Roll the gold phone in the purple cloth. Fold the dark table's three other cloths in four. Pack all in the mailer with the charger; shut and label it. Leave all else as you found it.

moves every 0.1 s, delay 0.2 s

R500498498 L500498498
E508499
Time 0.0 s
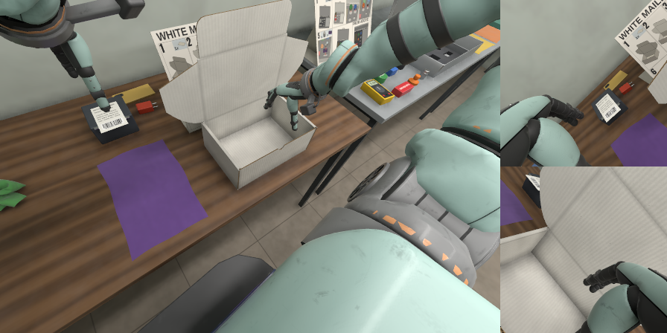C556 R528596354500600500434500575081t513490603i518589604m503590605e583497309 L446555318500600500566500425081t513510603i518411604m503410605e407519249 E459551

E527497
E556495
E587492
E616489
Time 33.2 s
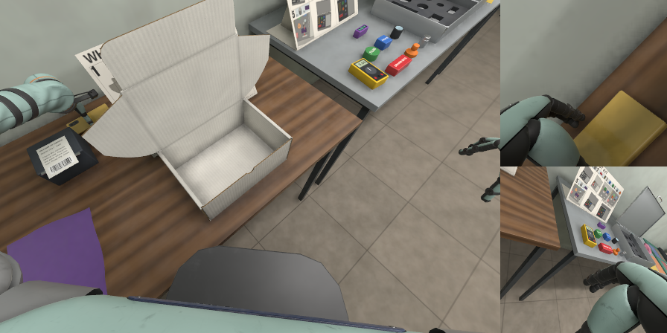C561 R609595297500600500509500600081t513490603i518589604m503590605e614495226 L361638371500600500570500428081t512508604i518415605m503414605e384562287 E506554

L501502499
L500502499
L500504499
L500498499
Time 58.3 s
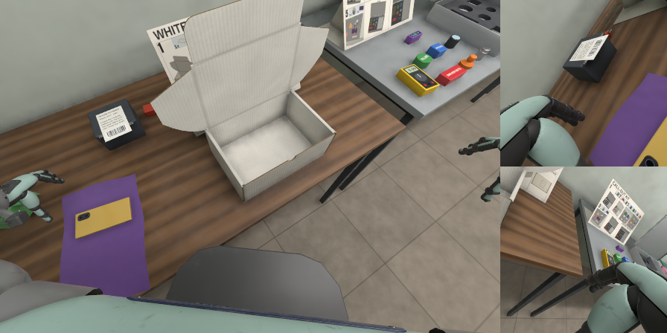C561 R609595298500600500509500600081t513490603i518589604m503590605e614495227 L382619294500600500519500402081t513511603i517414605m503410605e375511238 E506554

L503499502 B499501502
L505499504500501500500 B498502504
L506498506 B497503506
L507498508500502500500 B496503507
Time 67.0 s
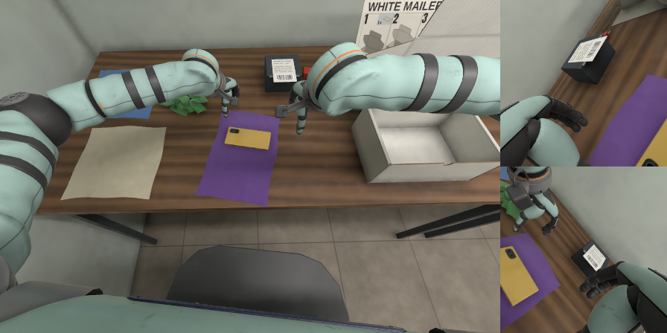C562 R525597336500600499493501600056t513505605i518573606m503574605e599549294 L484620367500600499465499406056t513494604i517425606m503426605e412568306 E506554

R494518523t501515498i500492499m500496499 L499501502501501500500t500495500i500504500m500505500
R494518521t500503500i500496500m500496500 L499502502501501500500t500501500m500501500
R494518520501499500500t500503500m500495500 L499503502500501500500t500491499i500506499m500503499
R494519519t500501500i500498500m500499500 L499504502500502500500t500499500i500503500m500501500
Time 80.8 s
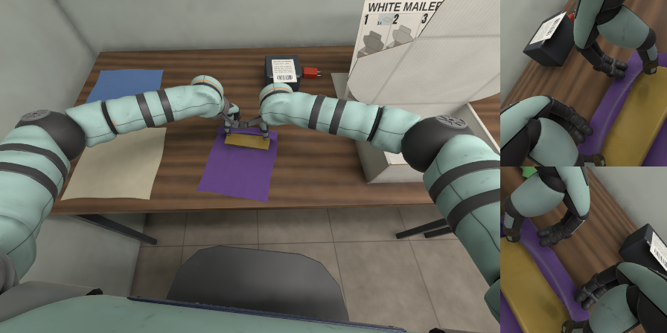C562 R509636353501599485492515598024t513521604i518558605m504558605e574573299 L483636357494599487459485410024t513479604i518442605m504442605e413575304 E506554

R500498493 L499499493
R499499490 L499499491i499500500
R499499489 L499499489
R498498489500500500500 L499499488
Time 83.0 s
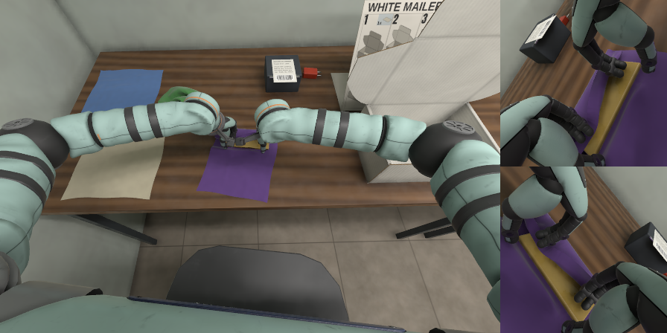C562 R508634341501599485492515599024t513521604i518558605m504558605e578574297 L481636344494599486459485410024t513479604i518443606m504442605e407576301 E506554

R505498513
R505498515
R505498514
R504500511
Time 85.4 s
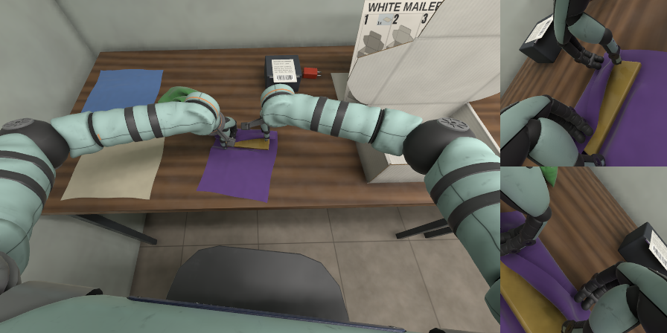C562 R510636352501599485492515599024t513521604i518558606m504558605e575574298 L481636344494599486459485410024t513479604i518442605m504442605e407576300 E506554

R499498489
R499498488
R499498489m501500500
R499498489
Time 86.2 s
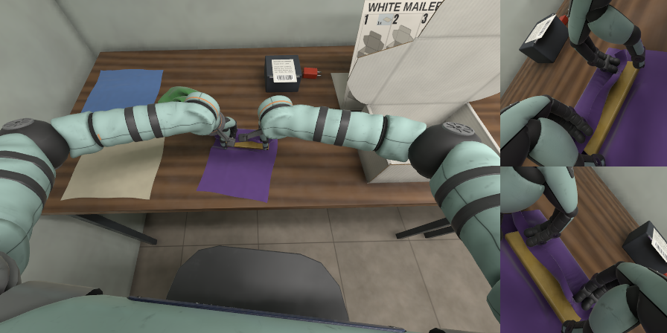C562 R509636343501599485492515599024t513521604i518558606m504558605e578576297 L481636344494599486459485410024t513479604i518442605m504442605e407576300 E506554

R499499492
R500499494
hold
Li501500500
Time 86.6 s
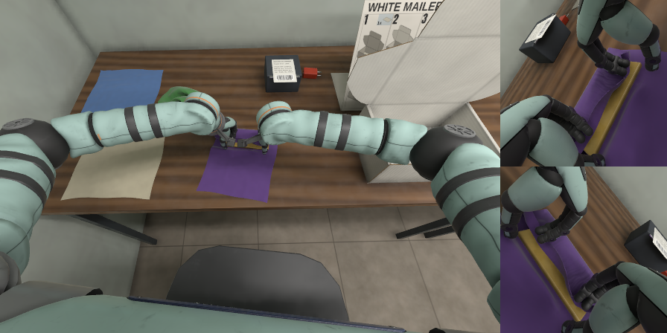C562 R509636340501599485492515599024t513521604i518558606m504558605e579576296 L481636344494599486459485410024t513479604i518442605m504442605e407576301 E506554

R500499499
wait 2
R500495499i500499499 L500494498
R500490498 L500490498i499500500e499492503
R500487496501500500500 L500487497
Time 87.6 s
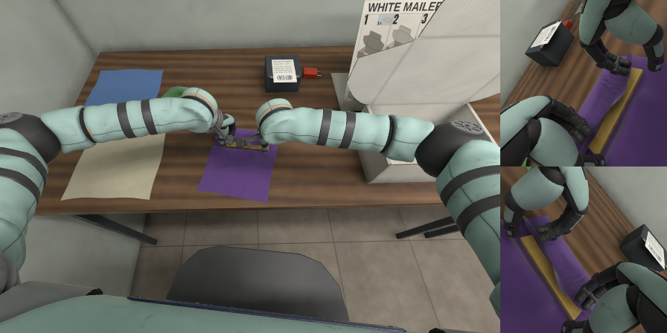C562 R508630337501599488492513599024t513521604i518557605m504558605e581574296 L480630342495599488460487409024t513479604i518442605m504442605e404573300 E506554

R498495472504500501500 L488495473503499499500
R498496470504500500500 L488496471504499498500
R498496469504500500500 L488496470504499498500
R497497469503500500500 L488497471503499499500
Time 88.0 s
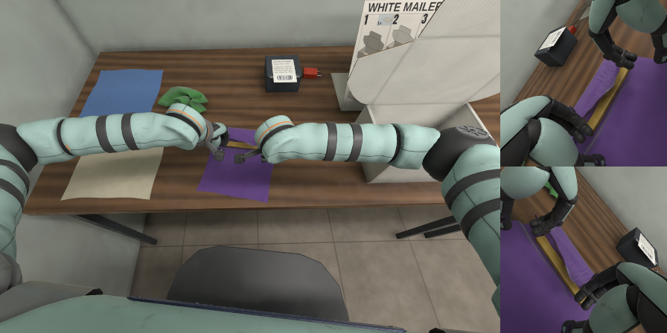C561 R507629326500600494493506600024t513521604i518558606m504558605e583576295 L476628331498600495461494408024t513479604i517442605m504442605e395573294 E506554

R498498472503501500500e498506498 L489498473503499499500
R498500476503501500500e497506498 L492500477502499499500
R499504479502500500500e497508497 L494504480501499499500
R499511482 L496511483501500500500
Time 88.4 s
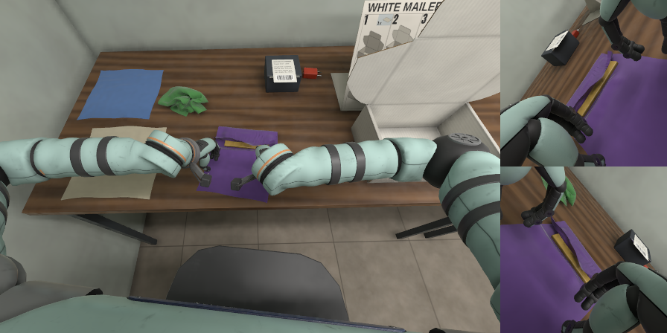C561 R506628314500600499494501600024t513521604i518558606m504558605e583580294 L471628320500600499462499407024t513479604i517443605m504442605e389574287 E506554

R499517485 L497517486
R500515490 L499515489
R501510494 L500510493
R501504497 L500504497
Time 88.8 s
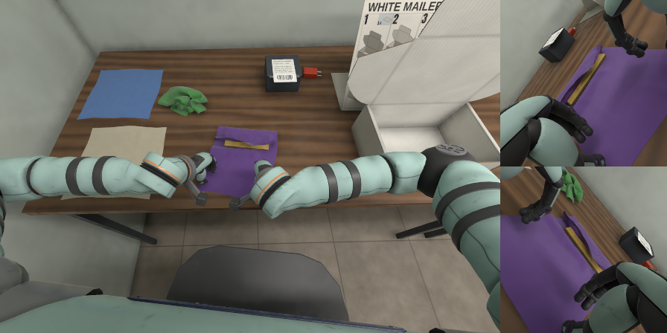C561 R506634308500600500493500600024t513521604i518558606m504558605e582585291 L469634314500600500462500407024t513479604i517443605m504442605e387578282 E506554

hold
R500499499
hold
L501499499
R500501497 L501501498
R500503495 L500502498
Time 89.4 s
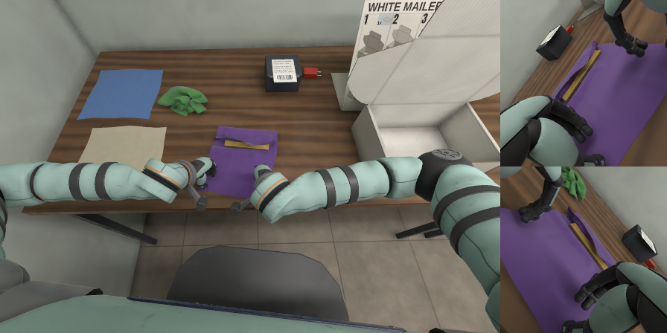C561 R506636308500600500493500600024t513521604i518558606m504558605e582585291 L469636313500600500462500407024t513479604i517443605m504442605e387579282 E506554

R500504495 L500502498
R500504495 L501503498
R500502494 L501504498
R500501495 L500502498
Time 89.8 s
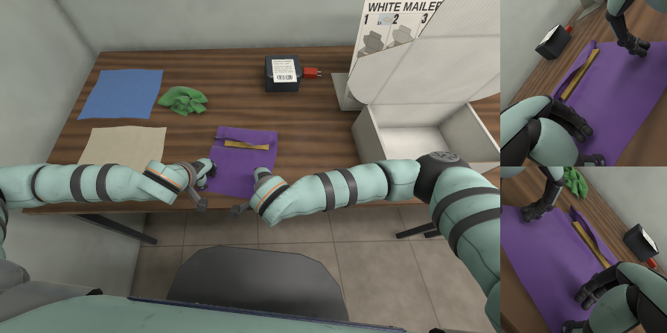C561 R505638306500600500493500600024t513521604i518558606m504558605e581587290 L469637313500600500462500407024t513479604i517443605m504442605e387580281 E506554

R500500497
hold
hold
R501500499 L501499499
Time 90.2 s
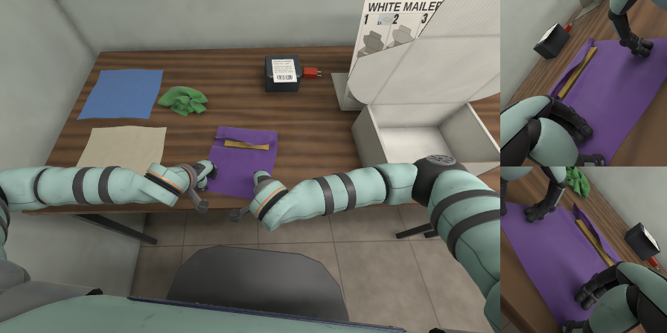C561 R505639305500600500493500600024t513521604i518558606m504558605e581588289 L469638312500600500462500407024t513479604i517443605m504442605e387581281 E506554

L501500499
hold
R500500499
R500501499i500499500 L500499499t500497500i500502500
Lt501492499i500505499m500502500
Lt501488497i500508498m500503499
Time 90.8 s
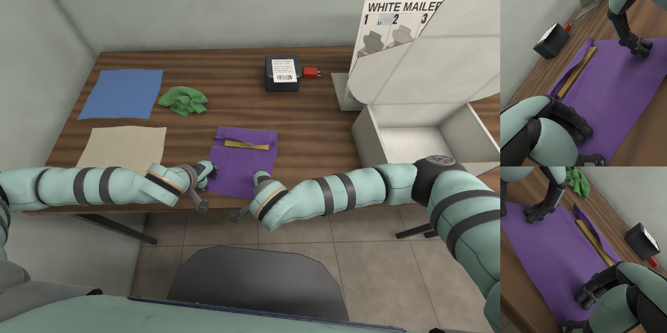C561 R505639305500600500493500600024t513521604i518558605m504557605e581588289 L469639312500600500462500407024t513479604i517443605m504442605e387581281 E506554

Lt501491498
Rm499500500 Lt499506501i500496501m500499501
Rt500502500i500496500m499497500 Lt499505502i500498502m500500501
Rt500505500i500494500m500495500 Lt499502502i500500502m500503501
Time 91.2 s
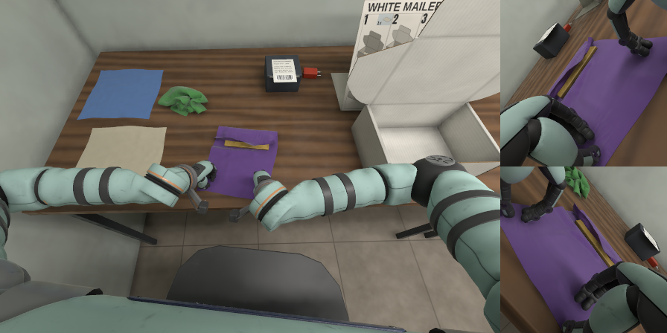C561 R505639305500600500493500600024t513521604i518558605m504557605e581588289 L469639312500600500462500407010t514470602i517449604m504444604e387581281 E506554

Rm500495500
Rt500504500i500494500m500495500 Lt500496500i500505500m500505500
Rt500504500i500494500m500495500 L501501499t500495500i500507500m500505500
Rt500504500i500493500m500495500 Lm500505500
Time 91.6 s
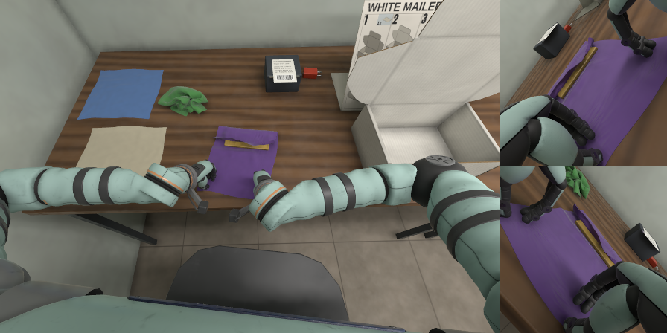C561 R505639305500600500493500600015t513525604i518553606m503552605e581588289 L469639312500600500462500407012t513472604i517449606m504447605e387581281 E506554

R501501498t500504500i500492499m500495500 Lt500496500i500507500m500505500
Rt499504500i500492499m500495500 Lt500496500i500507499m500505500
Rt499504500i500492499m500494500 Lt500496500i500507498m500505500
Rt500504500m500494500 Lt500496500i500506498m500505500
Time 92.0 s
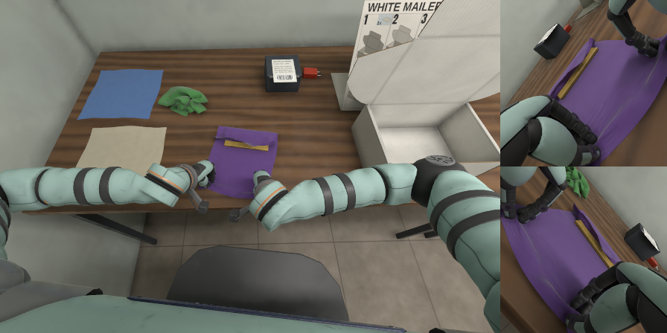C561 R505639305500600500493500600004t513529604i518547606m503546606e581588289 L469639313500600500462500407001t513468604i518456606m504453605e387581281 E506554

Rt500505500i500499499m500494500 Lt500495500m500505500
Rt500505500m500495500 Lt500494500i500501500m500505500
Rt500506500m500500499 L500500499t500493499m500505500
R501501499t500507499 Lt501490496i499505498m500503498
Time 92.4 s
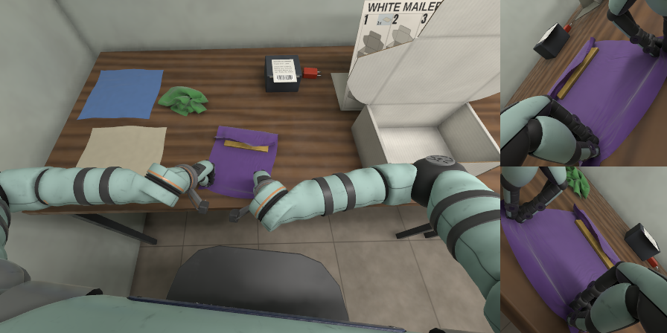C561 R505639305500600500493500600000t513532605i518545606m503541606e581588289 L469639312500600500462500407000t513465605i518459605m504458606e388581281 E506554

Rt501510497i499493498m501495498 L500501500t502475489i497517492m501509495
Rt502522490i498484494m501489496 Lt504464480i496524486m501513492
Rt504533481i497476488m502485493 Lt505462478i496525485m500514492
R501500499t505536478i497475487m502485492
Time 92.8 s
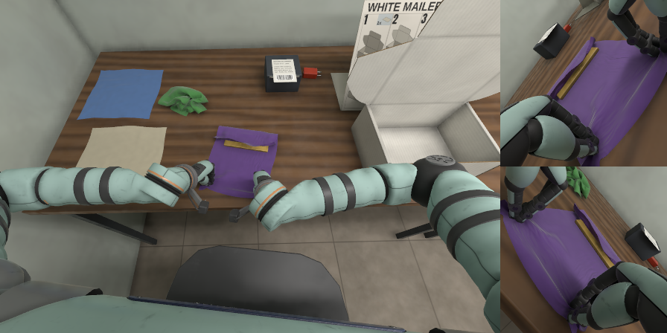C561 R505639305500600500493500600000t513534605i519544606m503541606e581588289 L469639313500600500462500407000t513462605i519459605m506459606e388581281 E506554

Ri495478487 Lt506465479
R501500499i496477487 L500500499
Lt506470481
hold
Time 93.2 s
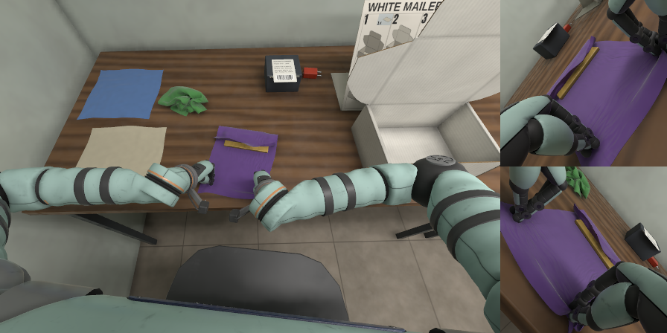C561 R505639305500600500493500600000t513536605i518543606m503539606e581588289 L469639312500600500462500407000t512456603i518461604m504461605e388581281 E506554

hold
hold
R501501499
hold
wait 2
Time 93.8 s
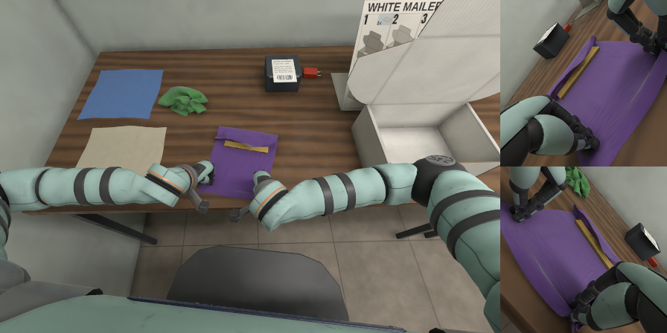C561 R505639305500600500493500600000t512537604i518543606m502539606e581588289 L469639313500600500462500407000t512456603i518461604m504461605e388581281 E506554

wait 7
Li496522487
L500498499t505473484i496519489m501510494
L500497499t503491494i499505497m500498498
L500495499t502513501i500488501m500486501
L501494499t501523502i500482501m499481501
L501495499502500499500
L500497497504500498500t501521503i500487501m500489501
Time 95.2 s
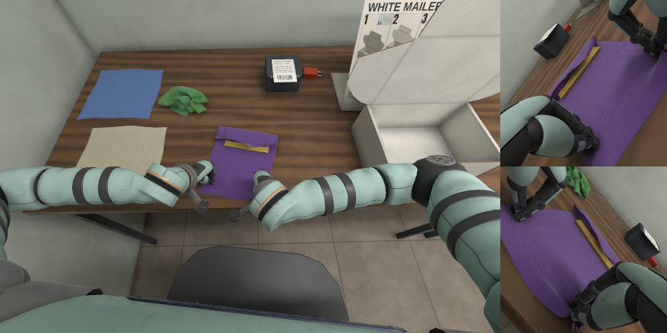C561 R505639305500600500493500600000t512538604i518543606m502539606e581588289 L469638312500600500462500407000t512456601i519457604m503456604e387581281 E506554

L500498496504499498500i499495500
L501498498503499499500m501498500
L501498499501500500500
hold
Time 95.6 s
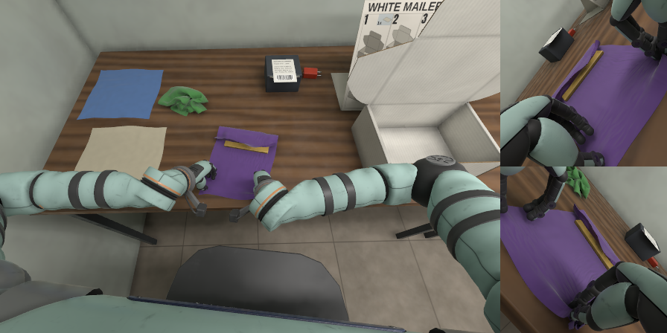C561 R505639305500600500493500600000t512538604i518543606m502539606e581588289 L469637312503600505463505407024t513479605i518442606m503442605e386582278 E506554

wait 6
L501499499
hold
L501499500
L501499500
hold
hold
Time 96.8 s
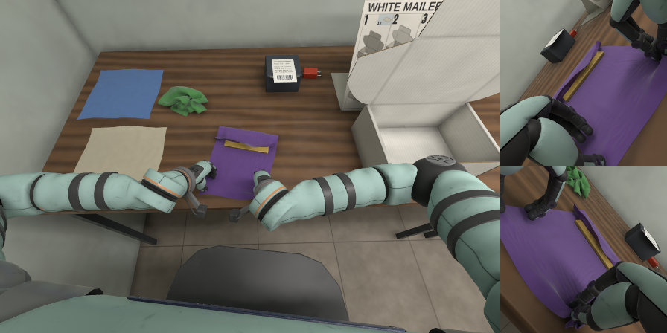C561 R505639305500600500493500600000t512538604i518543606m502539606e581588289 L469637312502600505463506407025t513480605i518442605m504441606e386582279 E506554

L501499499
L501501499
L501504499
L501505499
L500504499
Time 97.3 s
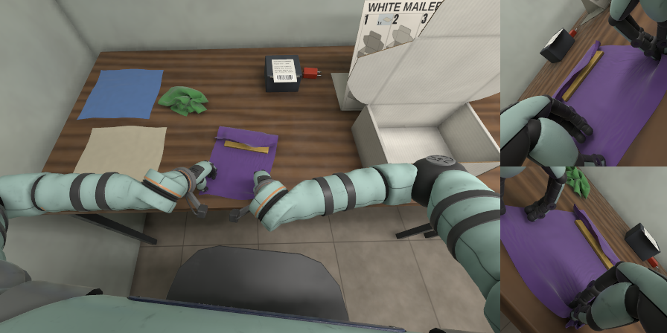C561 R505639305500600500493500600000t512538604i518543606m502539606e581588289 L469638312502600505463506407025t513480605i518442605m504441606e387583278 E506554

hold
L500502500
L500501500
Lt501502501
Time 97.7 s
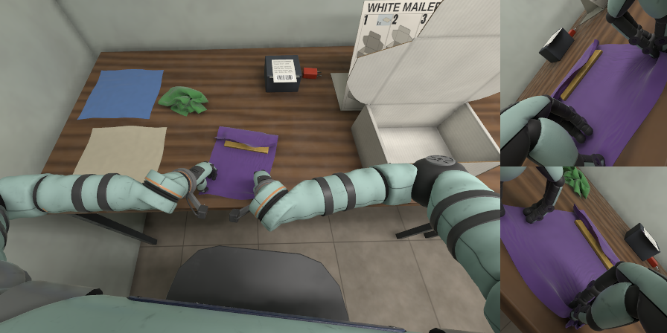C561 R505639305500600500493500600000t512538604i518543606m502539606e581588290 L469639312502600505463505407025t512479604i518442605m504441606e387583279 E506554

hold
L500500500
Lt500502500
L501501499
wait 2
Lt500499501i500503500m500503500
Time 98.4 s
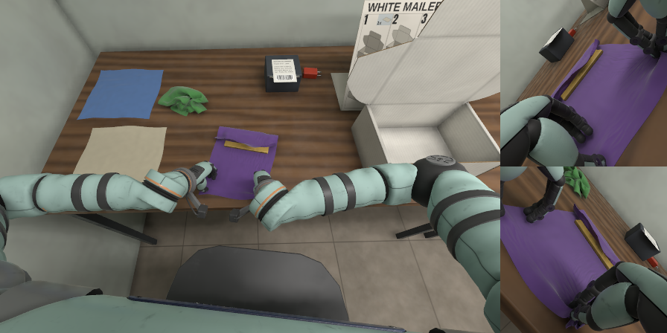C561 R505639305500600500493500600000t512538604i518543606m502539606e581588289 L469639312502600505463505407025t512480604i518442605m504441606e387583278 E506554

Lt500496500i500506500m500506500
hold
Lt500495500i500506500m500506500
Lt500495500i500506500m500506500
Li500506500m500506500
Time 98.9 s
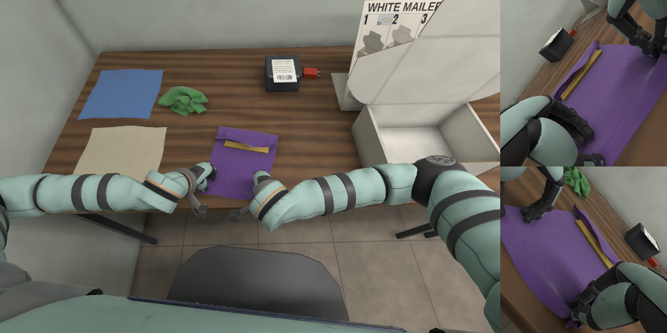C561 R505639305500600500493500600000t512538604i518543606m502539606e581588289 L469639312502600505463505407017t512477604i518448606m504447606e387583278 E506554

Lt501495500i500506500m500506500
Lt501495500i500506500m500506500
Lt500495500i500506499m500506499
Lt500495500i500507498m500506499
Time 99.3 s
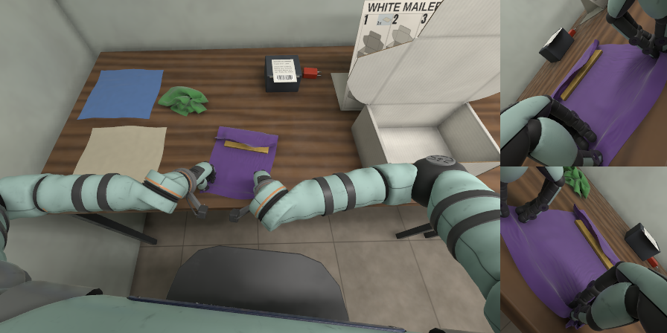C561 R505639305500600500493500600000t512538604i518543606m502539606e581588289 L469639312502600505463506407007t512473605i518453606m504453606e387583278 E506554

Lt500495500i500506498m500506499
L500501500t500495500
Lt500494500m500503500
Lt501486495i499507497m500504498
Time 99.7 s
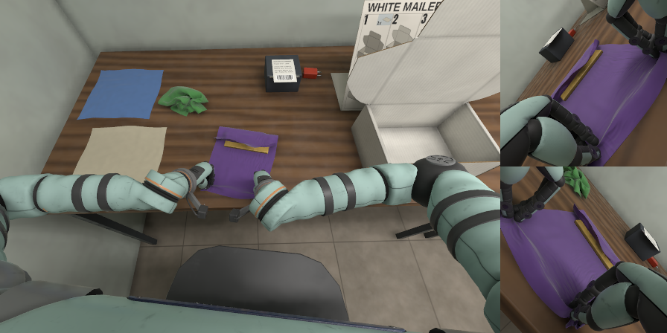C561 R505639305500600500493500600000t512538604i518543606m502539606e581588289 L469639312502600505463506407000t512469605i518459605m503460605e387583278 E506554

Lt503473487i497515492m501509495
Lt505464478i496522487m502513492
hold
Lt506469481
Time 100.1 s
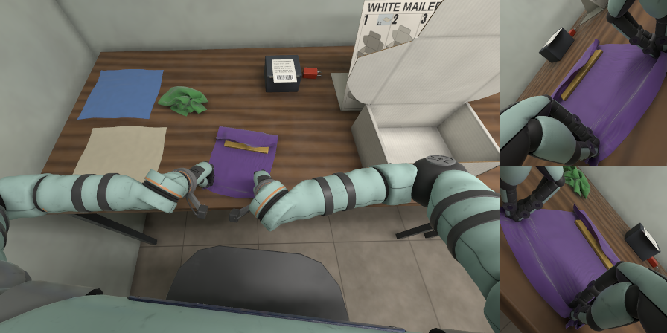C561 R505639305500600500493500600000t512538604i518543606m502539606e581588289 L469639312502600505463506407000t511463604i518461604m503462605e387583278 E506554

hold
L501500499
L501501499
hold
hold
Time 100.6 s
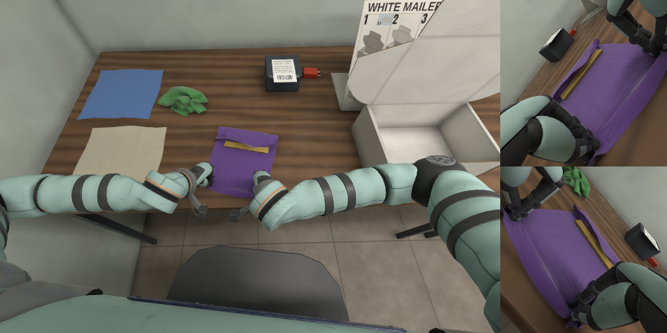C561 R505639305500600500493500600000t512538604i518543606m502539606e581588289 L469639312502600505463506407000t511458602i518463604m503463604e387583278 E506554

hold
hold
hold
L500501499
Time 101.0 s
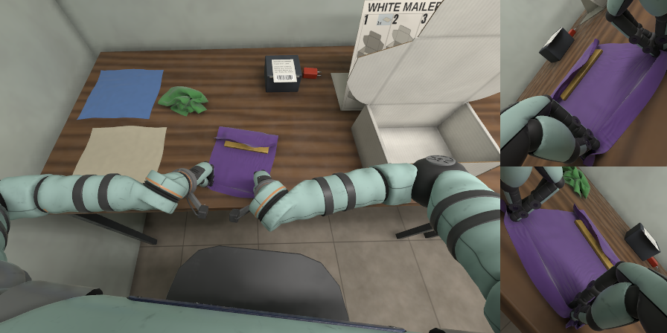C561 R505639305500600500493500600000t512538604i518543606m502539606e581588289 L469639312502600505463506407000t511458602i518463604m503464604e387583278 E506554

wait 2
R501499499 L500499499
R501497500 L500497499
R501493501 L501493501
R501490501 L501490501
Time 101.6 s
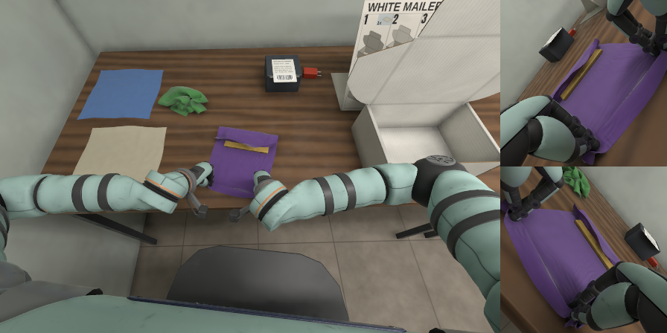C562 R505638305500600500493500600000t512538604i518543606m502539606e581588289 L469638312502600505463506407000t511457602i518463604m503464604e387583278 E506554

R501489501 L501488501
R500489501 L501488501t506474483
R500491501 L501491501
R501494500 L501494501
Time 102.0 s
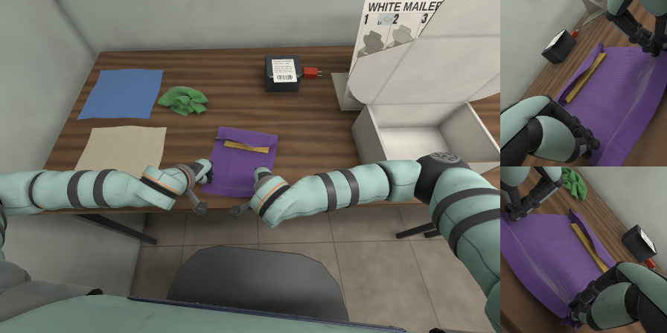C561 R505634306500600500493500600000t512538604i518543606m502539606e582586290 L469634313502600505463506407000t511457602i518463604m503464604e386581279 E506554

Lt501507503i500495502m500495501
R500498499
hold
Lt501503501i500501500
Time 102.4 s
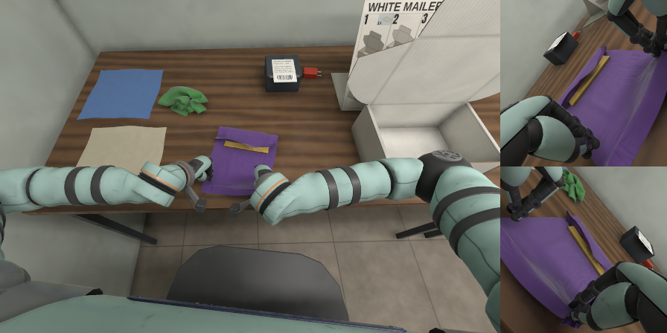C561 R505633306500600500493500600000t512538604i518543606m502539606e582586290 L469633313502600505463506407000t512459603i518459605m503462605e386580280 E506554

R501499499 Lt501500499i500503499m500499500
Lt500503500i500502500m500498501
Lt500504500i501500500m499498501
Lt499504500m499497501
hold
Lt499502500m499497501
Lt499504501i500498501m499496502
Lt499512502i501491502m499489503
L501499498t498524502i502480503m498479504
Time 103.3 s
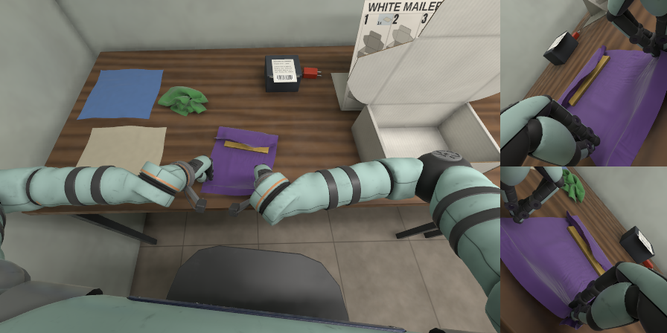C561 R505633306500600500493500600000t512538604i518543606m502539606e582586290 L469633313502600505463506407000t511460602i520459605m503461604e386580280 E506554

L502500498t499528501i502476502m498475502
L502500498499500501500t500520500i501481501m500483500
L501500498t501510500i499488499m502490499
L502500499499500501500i498496498m502496498
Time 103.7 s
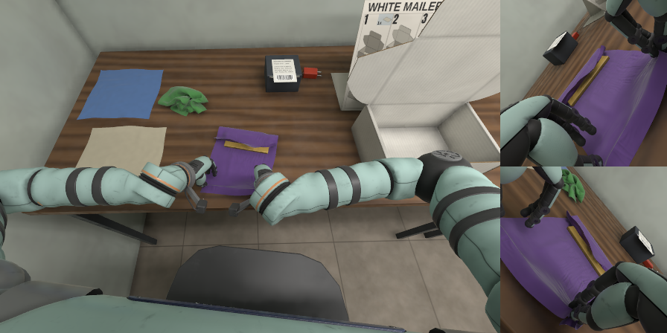C561 R505633306500600500493500600000t512538604i518543606m502539606e582586290 L470634313502600504463505407038t510487603i522435608m501436607e387581280 E506554

L502500499i497500498
L501500498499501500500t501500500m501500499
L501501498
L502500498499500501500
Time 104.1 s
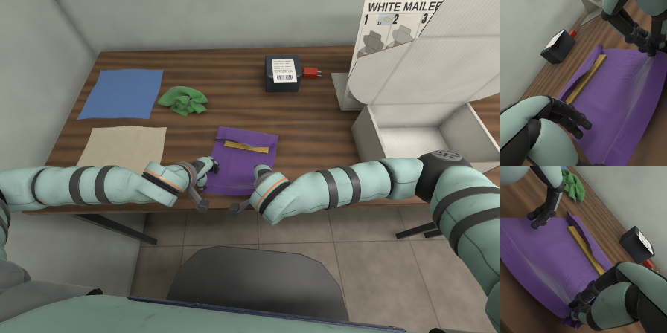C561 R505633306500600500493500600000t512538604i518543606m502539606e582586290 L470634313501600503462503407042t511488604i519434606m503434605e387581280 E506554

Lt501499501i499501499
L501499499
hold
hold
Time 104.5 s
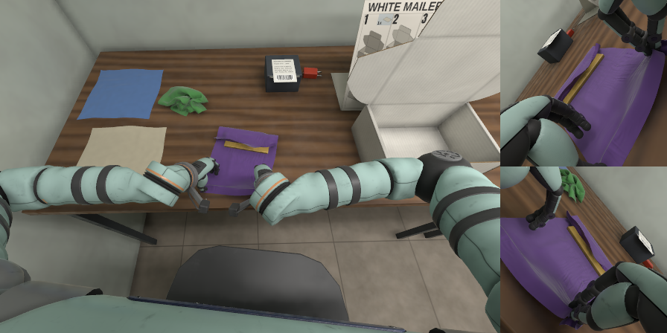C561 R505633306500600500493500600000t512538604i518543606m502539606e582586290 L471635312500600502462502407041t512488604i518435605m503434605e388582281 E506554

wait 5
L501500499
L501503499
L501505499
L501505499
L500505499
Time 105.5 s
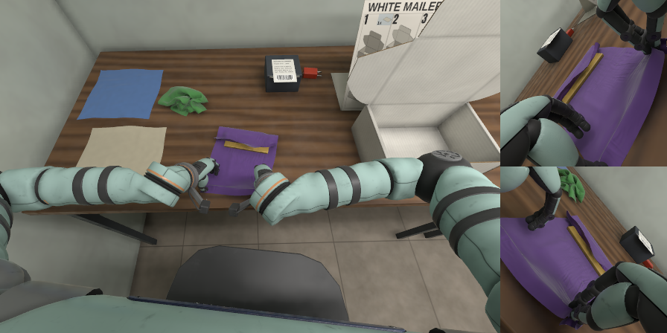C561 R505633306500600500493500600000t512538604i518543606m502539606e582586290 L471636312500600502462502407040t512487605i518435605m503434605e388583280 E506554

L500504499
hold
hold
L500500499
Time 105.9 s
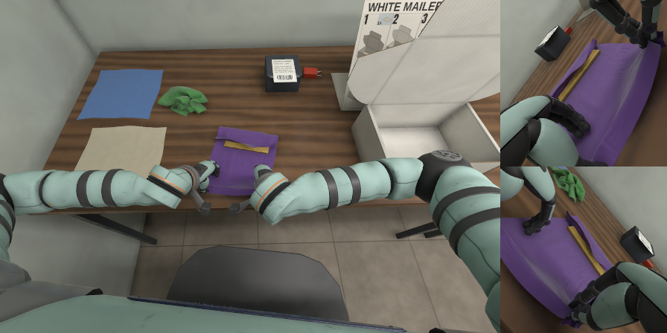C561 R505633306500600500493500600000t512538604i518543606m502539606e582586290 L471639312500600502462502407040t512487605i518435605m503434605e388584280 E506554

L500501499t501500500
hold
hold
Lt501500500
hold
L501501499
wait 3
Lt501495500i500504500m500505500
hold
Lm500505500
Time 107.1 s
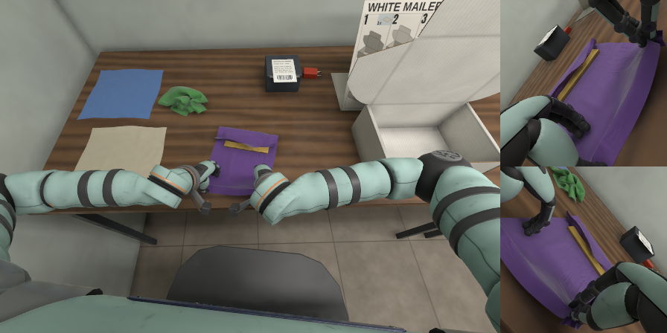C561 R505633306500600500493500600000t512538604i518543606m502539606e582586290 L471639312500600502462502407040t512487604i518435605m503435605e388584280 E506554

Li500504500m500505500
Lt501496500i500504500m500505500
Lt501495500m500505500
Li500504500m500505500
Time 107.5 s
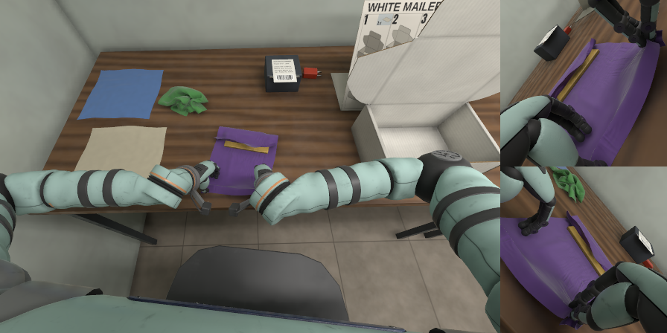C561 R505633306500600500493500600000t512538604i518543606m502539606e582586291 L471639312500600501462501407032t512485604i517441605m503441605e388584280 E506554

Lt501495500i500504500m500505500
Lt501495500m500505500
Lt501495500i500504500m500505500
Lt501494500i500504500m500505500
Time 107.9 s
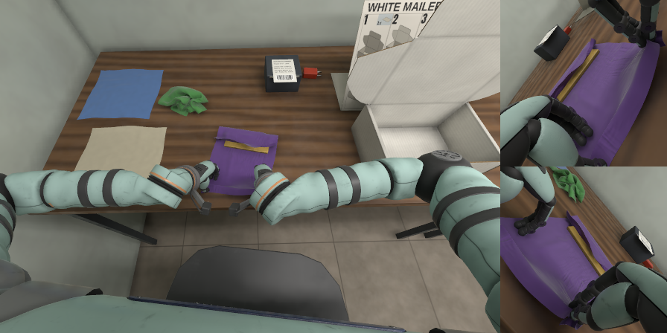C561 R505633306500600500493500600000t512538604i518543606m502539606e582586291 L471639312500600501462501407025t512484605i517445605m503447605e388584280 E506554

Lt501494500m500505500
L500501500t500493500i500504500m500505500
Lt500493500i500504501m500506500
Lt500493500m500506500
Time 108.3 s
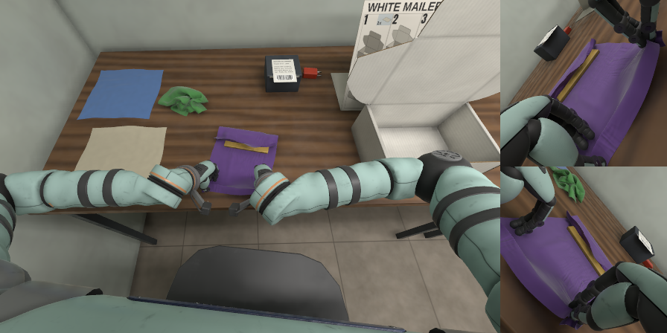C561 R505633306500600500493500600000t512538604i518543606m502539606e582586291 L471639312500600501462501407017t512480605i517449605m503453606e388584280 E506554

Lt500493500i500505500m500506500
Lt501492499i500507499m500506499
Lt501492499i500507499
L500501499t501492499i500506499
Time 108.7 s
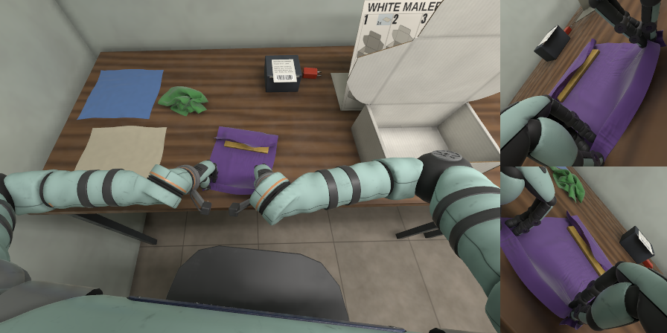C561 R505633306500600500493500600000t512538604i518543606m502539606e582586291 L471639313500600502462502407005t512475605i518454606m503460606e388584280 E506554

Li500505499m500501500
Lt500494500
Lt501488496i499507497m501504498
Lt503475489i498516492m501509495
